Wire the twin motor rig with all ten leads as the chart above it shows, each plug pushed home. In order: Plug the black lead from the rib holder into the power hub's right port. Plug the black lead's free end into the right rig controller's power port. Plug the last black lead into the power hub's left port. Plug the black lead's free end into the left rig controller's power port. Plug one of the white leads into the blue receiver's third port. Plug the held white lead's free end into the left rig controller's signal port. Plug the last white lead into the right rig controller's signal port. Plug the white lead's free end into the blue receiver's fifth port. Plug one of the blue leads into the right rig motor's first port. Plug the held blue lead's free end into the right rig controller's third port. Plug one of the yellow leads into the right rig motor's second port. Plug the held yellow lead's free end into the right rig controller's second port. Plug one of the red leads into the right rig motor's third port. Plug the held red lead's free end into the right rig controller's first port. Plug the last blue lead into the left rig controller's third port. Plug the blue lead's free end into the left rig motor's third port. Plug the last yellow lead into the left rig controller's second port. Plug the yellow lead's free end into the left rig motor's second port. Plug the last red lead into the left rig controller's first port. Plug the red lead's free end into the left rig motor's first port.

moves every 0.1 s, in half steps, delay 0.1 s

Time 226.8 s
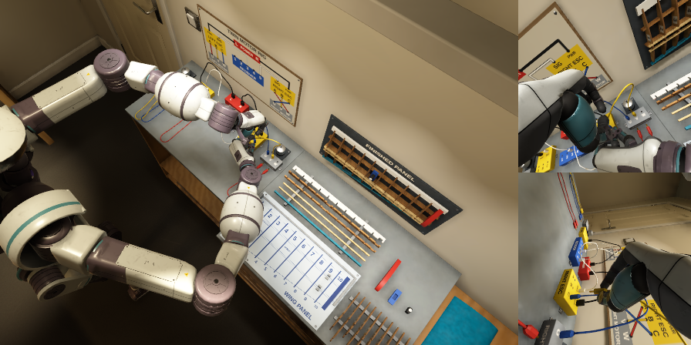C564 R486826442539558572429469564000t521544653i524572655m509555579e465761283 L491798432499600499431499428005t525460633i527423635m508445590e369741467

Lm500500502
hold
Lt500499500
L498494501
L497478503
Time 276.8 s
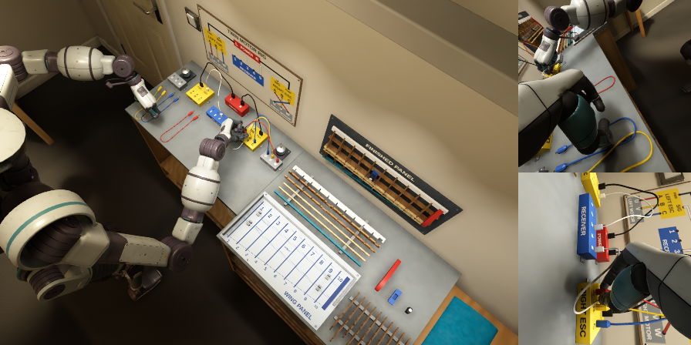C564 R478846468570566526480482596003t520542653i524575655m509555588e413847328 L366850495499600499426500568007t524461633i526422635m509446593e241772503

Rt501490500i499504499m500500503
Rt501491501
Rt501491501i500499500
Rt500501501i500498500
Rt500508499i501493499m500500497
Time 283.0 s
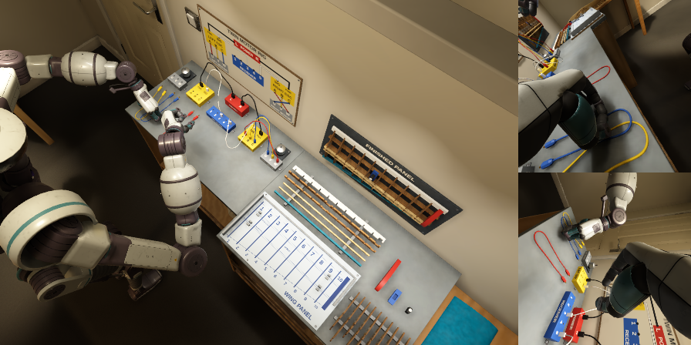C564 R420805458544566560428486568013t521534653i523582655m509554593e428837321 L366860497500600500426500567000t524451634i528435635m509445582e242777502

L499478504500494500500
L498468507500486500500i503513492m500500498e486476502
L497458509500476500500
L498448513500468500500
L496442516500462500500
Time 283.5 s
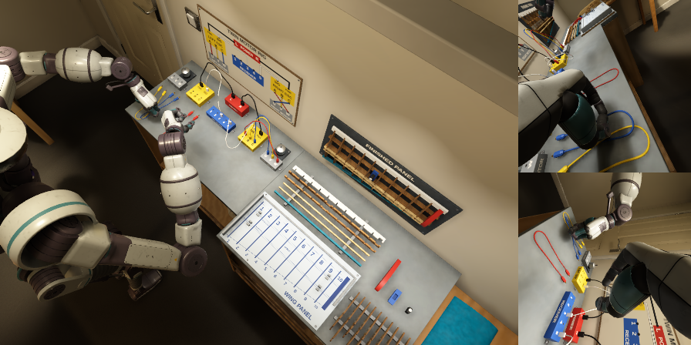C564 R421805458544566560428486568013t521534653i523582655m509554593e428837321 L365851499500600500416500554000t524451634i528435635m509445579e237771502

L498440515500462500500
L498440515500462500500
L498440515500462500500
L497440518500462500500
L496442516500462500500
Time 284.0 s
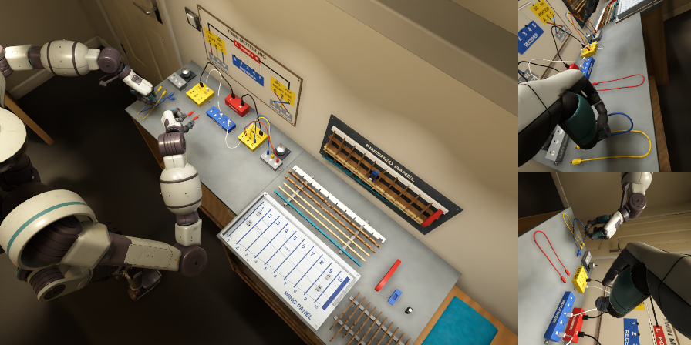C564 R421805458544566560428486568013t521534653i523582655m509554593e428837321 L365835504499600500402499521000t524451634i528435635m509445579e229764501

L496440516499462498500e482470495
L498440515499462498500
L499440517500462500500
L498444513500462500500
L498444513500462500500
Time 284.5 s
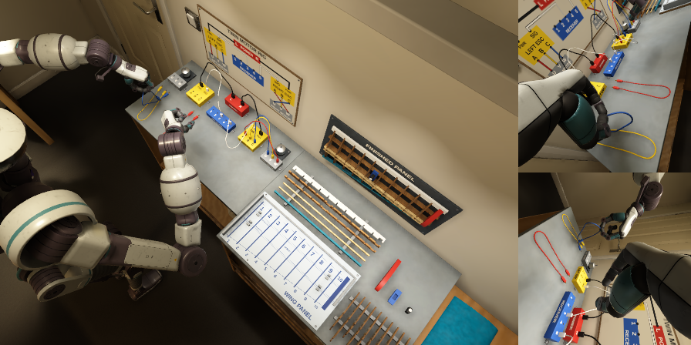C564 R420805458544566560428486568013t521534653i523582655m509554593e428837321 L364818508500600500401500485000t524451634i528435635m509445579e224757499

L497446511501462502500
L498448509501462502500
L500448508500462500500
L499454504500462500500
L499454502500462500500
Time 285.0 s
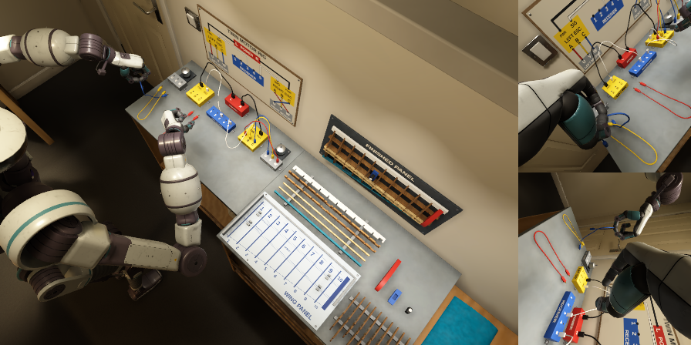C564 R421805458544566560428486568013t521534653i523582655m509554593e428837321 L364805511499600499413499451000t524451634i528435635m509445579e225755500

L500456500501462502500e520486511
L500454500501464502500
L501442498501472502500
L501430498501482502500
L510420499
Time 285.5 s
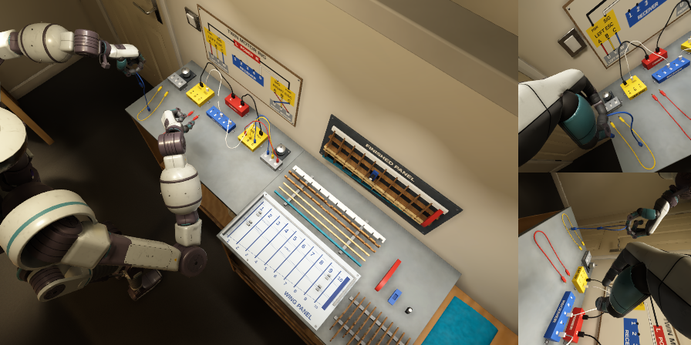C564 R421805458544566560428486568013t521534653i523582655m509554593e428837321 L364790511499600499430499429000t524451634i528435635m509445579e231751503

L523420499500498500500
L537434497e549480519
L549456498e560484520
L564478498e571492521
R501500502 L577492498
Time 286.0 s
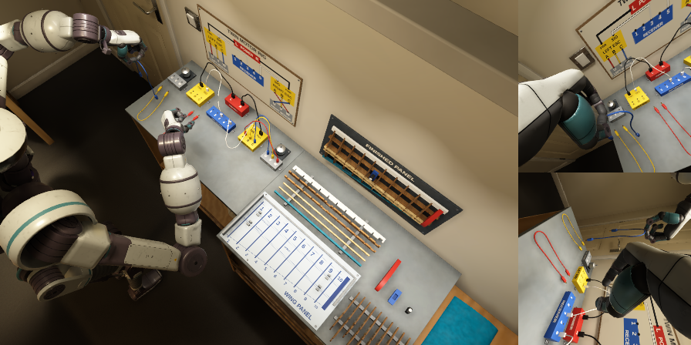C564 R420805458545566560428487568013t521534653i523582655m509554593e428837321 L375775510499600499431499428000t524451634i528435635m509445579e245747508

R494506514 L583500498
R486508529 L583500498
R477514549 L579500497
R471518563 L570500498
R464522575e469516570 L558500497
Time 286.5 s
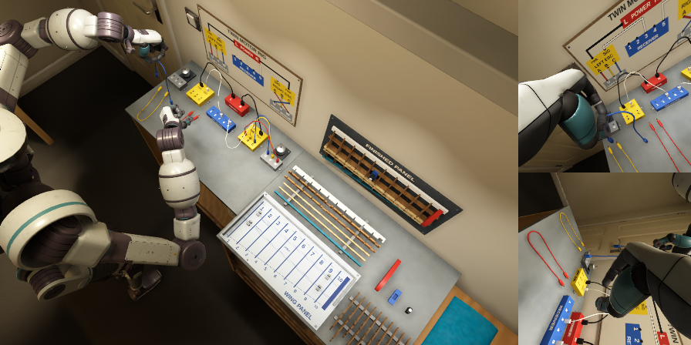C564 R416808468544566560428487568013t521534653i523582655m509554593e425838330 L396775510499600499431498428000t524451634i528435635m509445579e267748511

R459524585 L546500499e542494502
R457526588501500502500 L534500500
R457524588 L525498499
R461524579 L516500497
R468518566 L508500500
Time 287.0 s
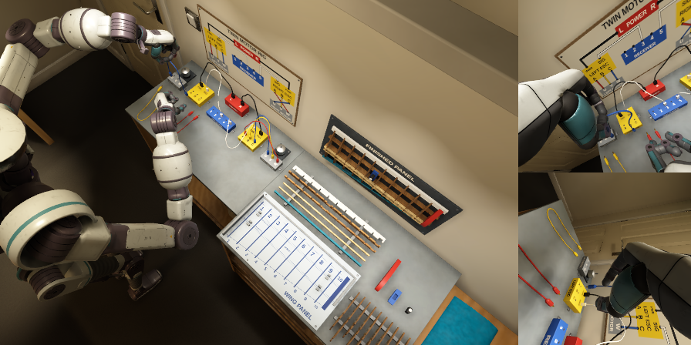C564 R405815491544567560428486568013t521534653i523582655m509554593e416841350 L405775509499600499431499428000t524451634i528435635m509445579e276747512

R477514549
R483510534e499494523 L500500500
R493504517e509492510
hold
hold
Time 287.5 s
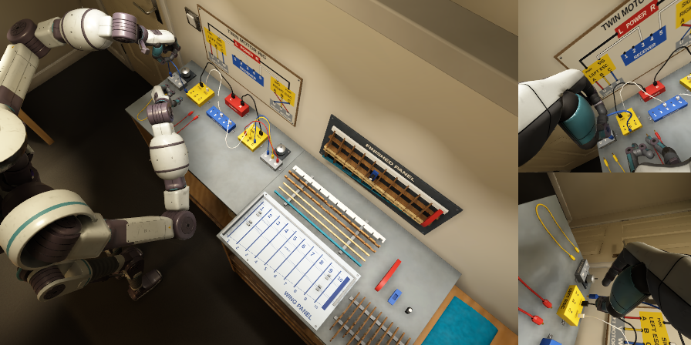C564 R402817499544567560428486568013t521534653i523582655m509554593e415840355 L405775510499600499431499428000t524451634i528435635m509445579e276748512

hold
hold
hold
hold
R500500500
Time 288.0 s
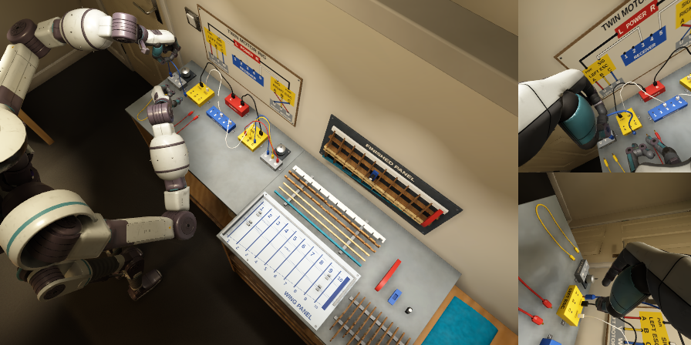C564 R402817498544567560428486568013t521534653i523582655m509554593e415840355 L405775510499600499431499428000t524451634i528435635m509445579e276748512

hold
hold
hold
hold
hold
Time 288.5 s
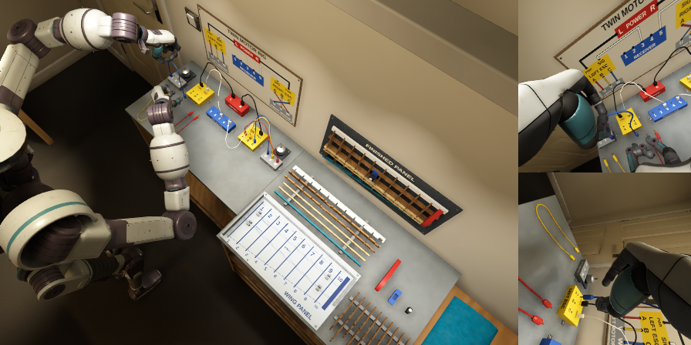C564 R402817498544567560428486568013t521534653i523582655m509554593e415840355 L405775510499600499431499428000t524451634i528435635m509445579e276748512

hold
hold
hold
hold
hold
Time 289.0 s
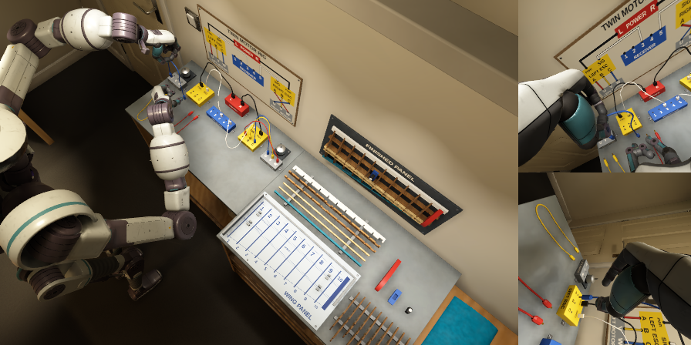C564 R402817498544567560428486568013t521534653i523582655m509554593e415840355 L405775510499600499431499428000t524451634i528435635m509445579e276748512

hold
hold
hold
hold
hold
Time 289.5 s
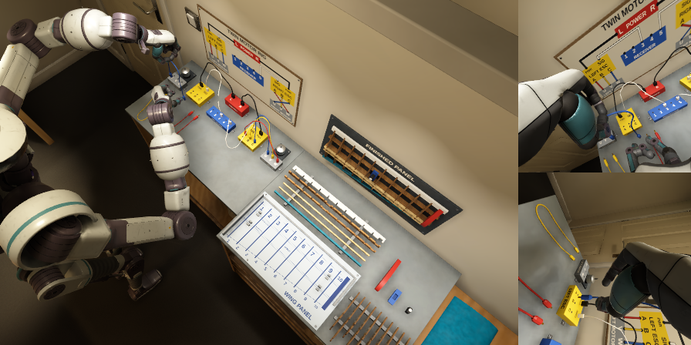C564 R402817498544567560428486568013t521534653i523582655m509554593e415840355 L405775510499600499431499428000t524451634i528435635m509445579e276748512

hold
hold
R503512503502500501500
R506526507507500502500
R509540510511500503500
R512544513513500502500
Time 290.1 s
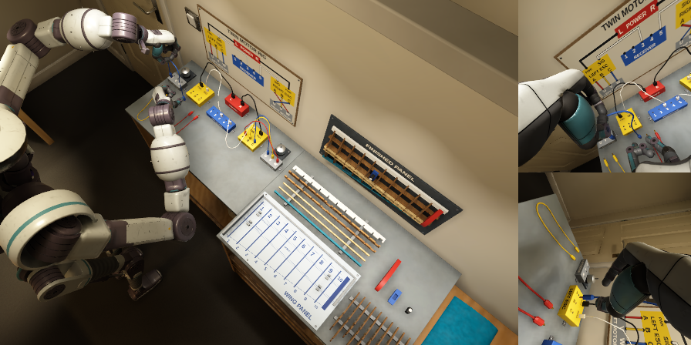C564 R402821500543565562428483568013t521534653i523582655m509554593e413842352 L405775510499600499431499428000t524451634i528435635m509445579e276748512

R515538516511500503500
R516524518
R516516518
R513510517502500499500
R509504510
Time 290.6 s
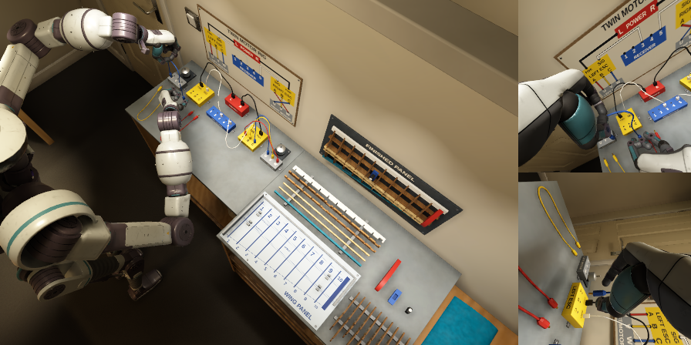C564 R406828504542562566429477566013t521534653i523582655m509554593e413843350 L405775510499600499431499428000t524451634i528435635m509445579e276748512

hold
hold
hold
R497502497t500502500
R496502495t500505500i500496500
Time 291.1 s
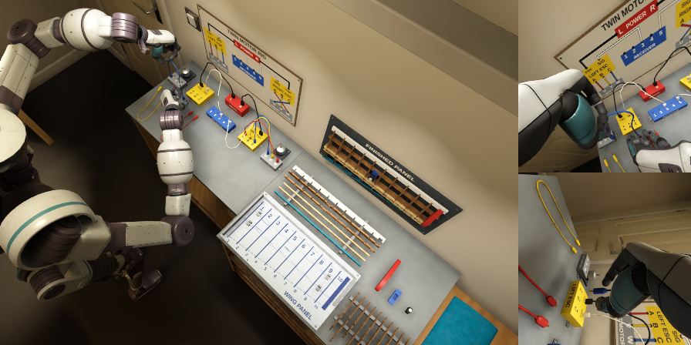C564 R407828505542561567429477566013t521534653i523582655m509554593e413843350 L405775510499600499431499428000t524451634i528435635m509445579e276748512

hold
Rt500504500
Rt500504500i500496500
Ri500496500
Rt500504500i500496500
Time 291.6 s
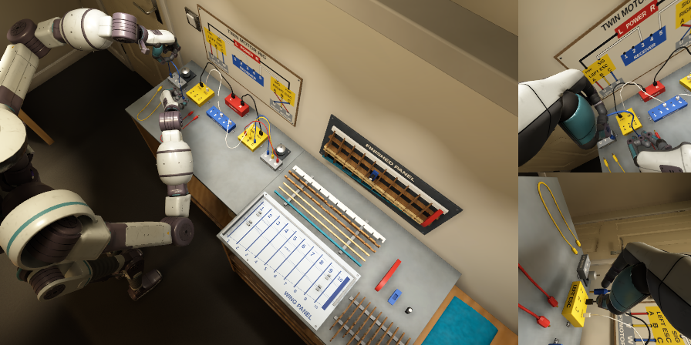C564 R407828504542561567429477566004t521541653i524576655m509554593e412843350 L405775510499600499431499428000t524451634i528435635m509445579e276748512

Rt500504500i500496500
Rt500504500i500496500
Rt500499500i500499500
Rt501503499i501497499m500500499
Rt501507497i501493497m500500496
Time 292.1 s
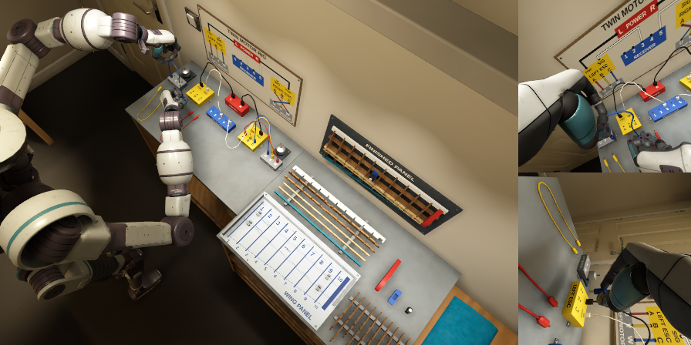C564 R407828504542561567429477566000t521543653i524573655m509554593e412843350 L405775510499600499431499428000t524451634i528435635m509445579e276748512

R501500502t501511497i501491497 L500502500
R509504510m500500496 L499514504
R520508519498498501500m500500496 L498532509
R533514534496498501500m500500496 L497552518
R544516543494500502500m500500496e517476535 L498566521e485524498
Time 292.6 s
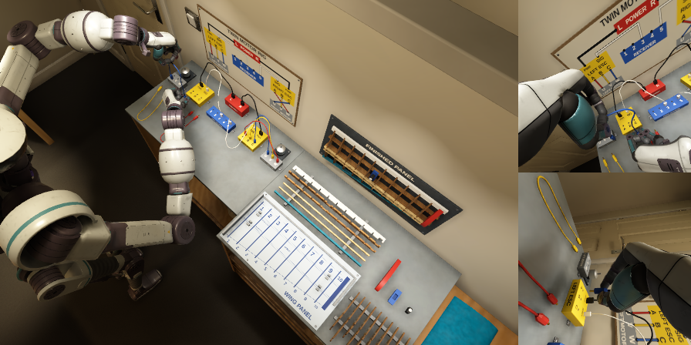C564 R411830508542562566428478566000t521545653i524572654m509554586e415841353 L405781511499600499431499428000t524451634i528435635m509445579e275751512

R548522548494500502500m500500496e514476540 L499574523e485524498
R547524546495500504500e517472537 L496568522
R538526537m500500496e528470523 L496554516
R526528525e534470509 L497536511502498499500
R517528516e524480503 L499518504
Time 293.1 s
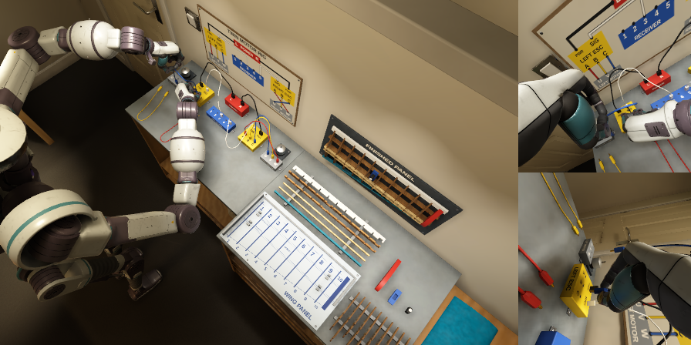C564 R421837519540566564429479567000t521545653i524572654m509554580e421833360 L404797516499600499431499428000t524451634i528435635m509445579e271756511

R514520511m500502498e507490504
R506512505e501498502
R501506502e501500502
Re500502500
hold
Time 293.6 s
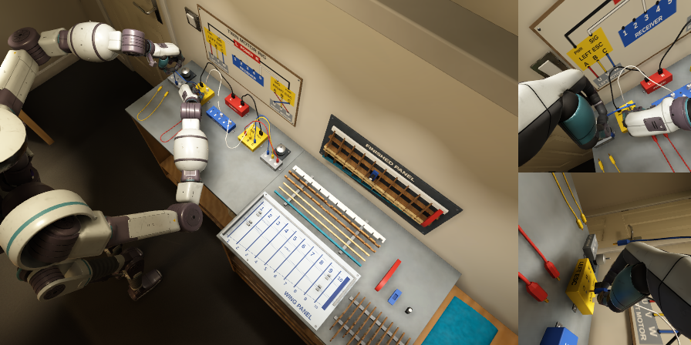C564 R423840521540566564429479567000t521545653i524572654m509556578e422832361 L404798516499600500431499428000t524451634i528435635m509445579e271757511

L500500500
hold
R500502500
R502506499
R501508498
R501508498
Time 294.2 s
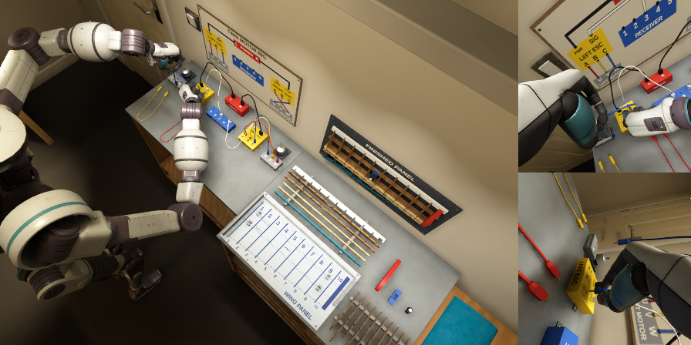C564 R423841521540565564429479567000t521545653i524572654m509556578e422832360 L404798516499600500431499428000t524451634i528435635m509445579e271757511

R500510500
R502514499
R502512499
hold
hold
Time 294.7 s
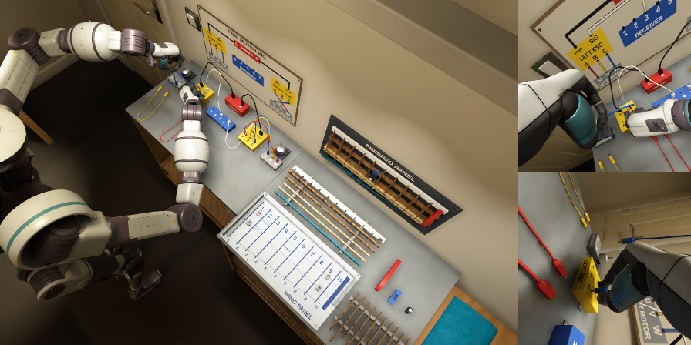C564 R423843521540565564429479567000t521545653i524572655m509556578e422833360 L404798516499600500431499428000t524451634i528435635m509445579e271757511

R500504500t502512496i502487496m500499501
Rt504524491i505475490m500499502
Rt506536483i508463481
R502506499t505536482i505463480
R504508499t505536482i502462479m500501499
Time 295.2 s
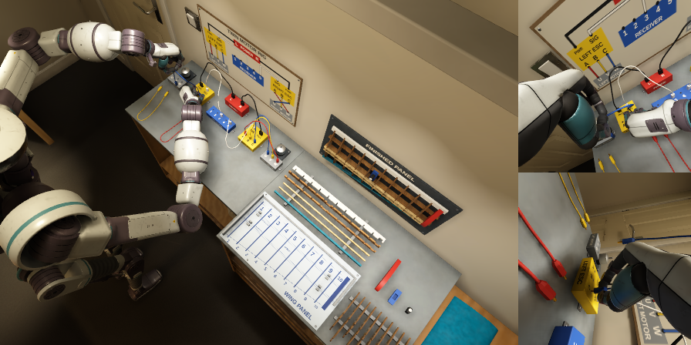C564 R423843521540565564429478567000t521547652i527571655m509555580e422833360 L404798516499600500431499428000t524451634i528435635m509445579e271757511

R504506499t508536483i506462480
R506510498
R505516496m500500499
R506518498
R508522498498500499500
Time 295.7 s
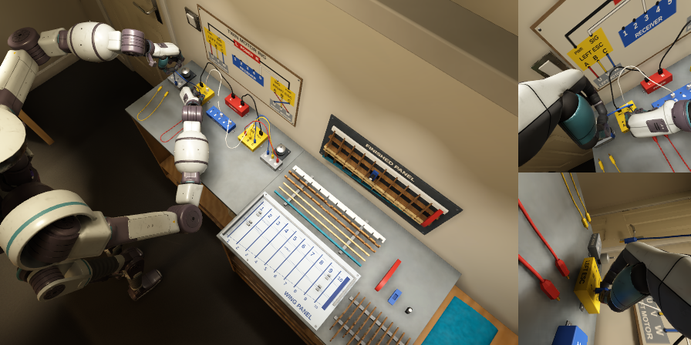C564 R423845520540565564429478567000t519547652i525572654m509556579e421833359 L404797516499600500431499428000t524451634i528435635m509445579e271757511

R508522498
R510522497
hold
R510518497t510535483
R508518498
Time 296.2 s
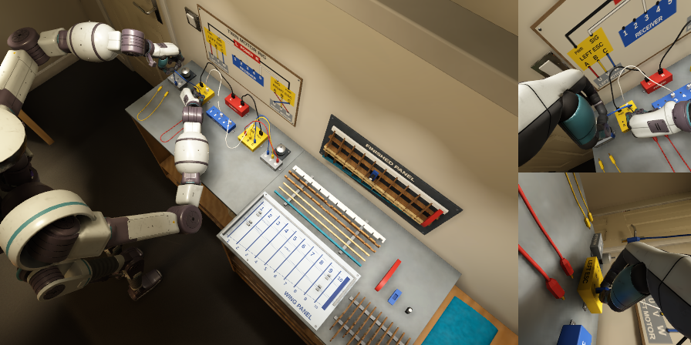C564 R423846520540565565428478566000t519548652i524572655m509556579e422833359 L403798516499600500431499428000t524451634i528435635m509445579e271757511

R504516501
R502510501t508535483
R501504502
R502502501
hold
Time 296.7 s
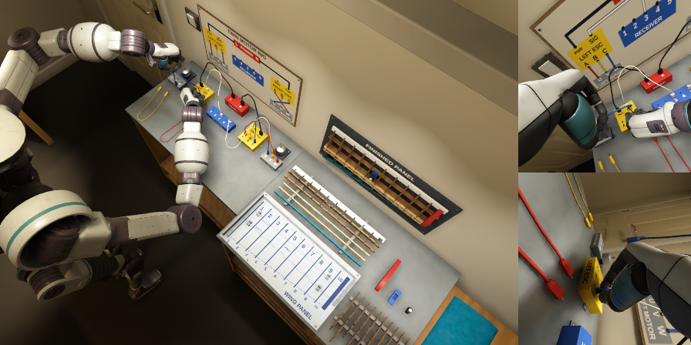C564 R423846520540566564429479567000t519548652i524572655m509556579e421833359 L404798516499600500431499428000t524451634i528435635m509445579e271757511

hold
Rt505528488i505470486
Rt502510497i502489497
Rt500499500i499500500
R502504499i499500500
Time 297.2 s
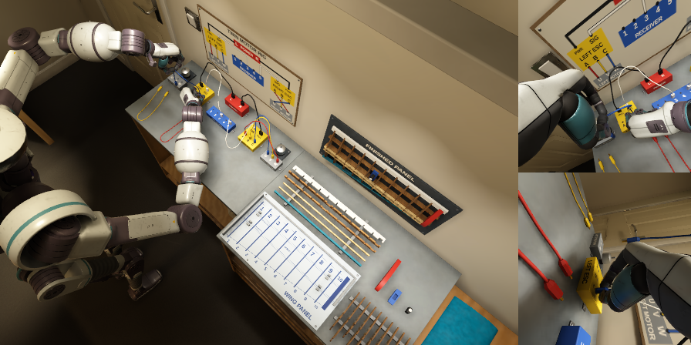C564 R423846521540566564429479567000t518547652i525573655m509556579e421833359 L404798516499600500431499428000t524451634i528435635m509445579e271757511

Rt500499500i499500500
Ri500500499
Rt501498500i500502499
Rt502491500i500506499m500498503
Rt503488500i499510499m500500505
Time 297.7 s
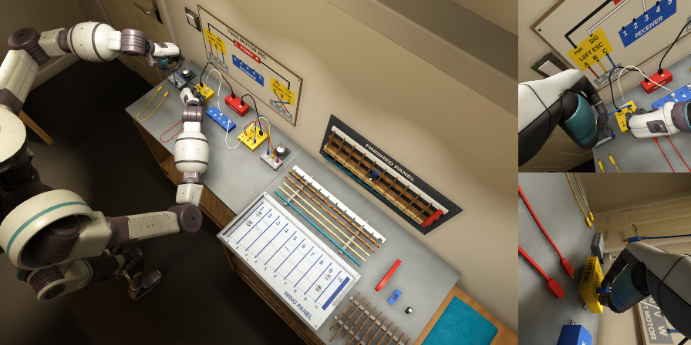C564 R423846520541566564429479567003t519543652i524577654m509555579e421833359 L404798516499600500431499428000t524451634i528435635m509445579e271757511

Rt502491501i499507500m500498509
Ri499502501m500499509
Rm499500508
R498498499i500498500m499501505
R491488490
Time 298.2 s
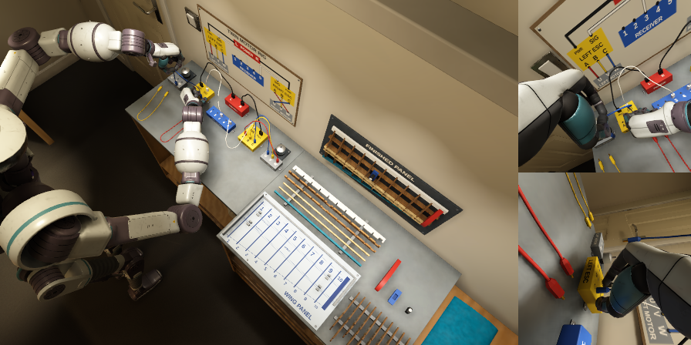C564 R423846520541566564429479567014t521534653i523583655m508554591e421833359 L404798516499600500431499428000t524451634i528435635m509445579e271757511

R479476479
R466462469502500501500m500500501
R453450460505500503500
R439442456509500503500
R429436459514500504500e467534472
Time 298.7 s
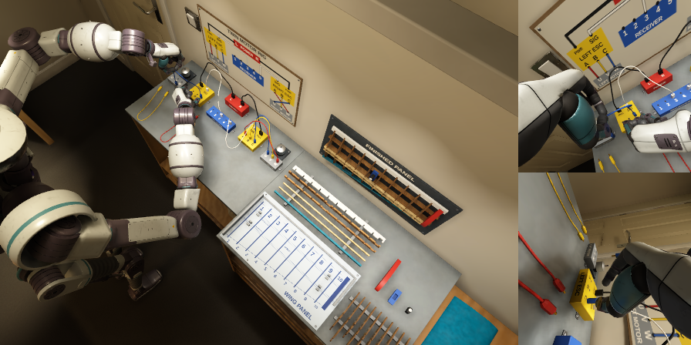C564 R413835512539564566429476566014t521534653i523582655m508554593e419837353 L404798516499600500431499428000t524451634i528435635m509445579e271757511

R419438474514500504500e453536491
R414444499512500505500e469516514
R421462536e483494543
R439482562
R477502563
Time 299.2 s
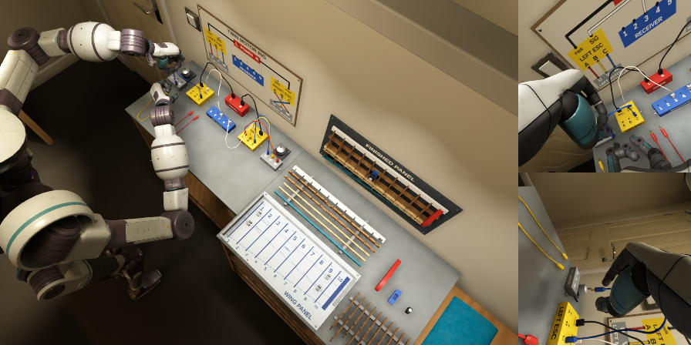C564 R393822515538559571430468564014t521534653i523582655m508554593e411840359 L404797516499600500431499428000t524451634i528435635m509445579e271757511

R512512548
R529512533
R523508520
R512506511
hold
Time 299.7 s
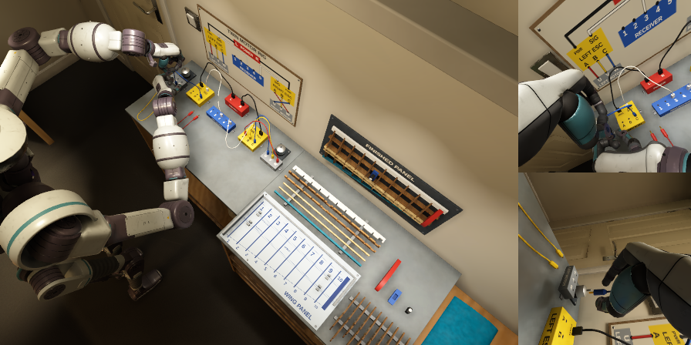C564 R396825524538560571430468564014t521534653i523582655m508554593e412837365 L404798516499600500431499428000t524451634i528435635m509445579e271757511

hold
hold
Rt501501500i500499500
Rt500505500i500496500
hold
Rt500504500i500496500
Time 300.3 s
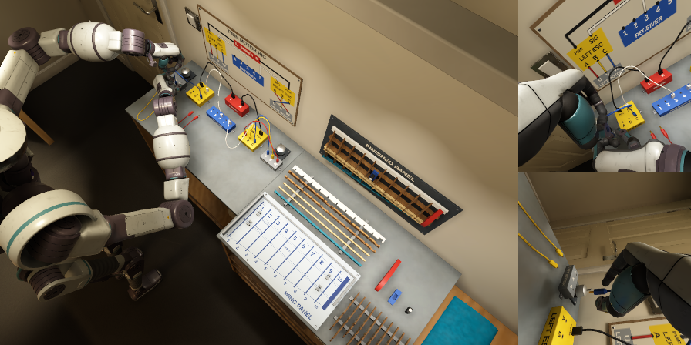C564 R396825524538559571430468564010t521537653i523580655m508554593e412837365 L404798516499600500431499428000t524451634i528435635m509445579e271757511

Rt500504500i500496500
Rt500504500i500496500
Rt500504500i500495500
Rt500504500i501495500
Rt500504500i501495500
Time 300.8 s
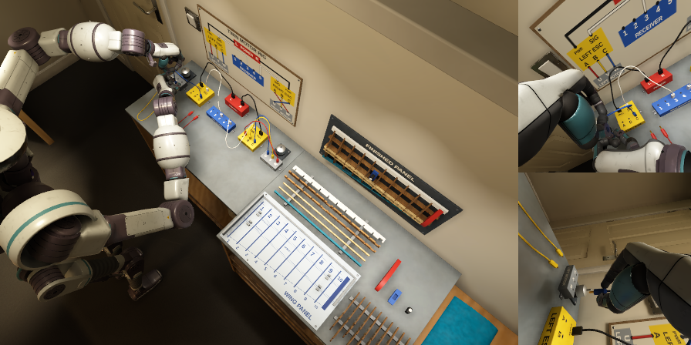C564 R396825524538559571430468564001t521543653i524574655m508554593e412837365 L404798516499600500431499428000t524451634i528435635m509445579e271757511

Rt500501500i500499500
Rt500504498i500496498m500500499
Rt501508497i501492497m500499496
Rt501510497i502490497
Rm500500496
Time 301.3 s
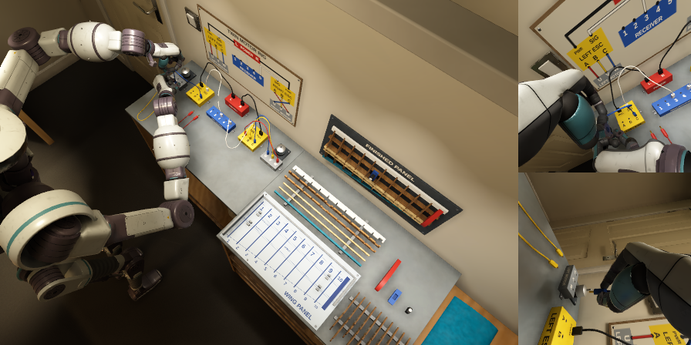C564 R396825524538559571430468564000t521544653i524572655m508554590e412837365 L404798516499600500431499428000t524451634i528435635m509445579e271757511

Rm500500496
Rm500500496
Rm500500496
hold
Rm501500496
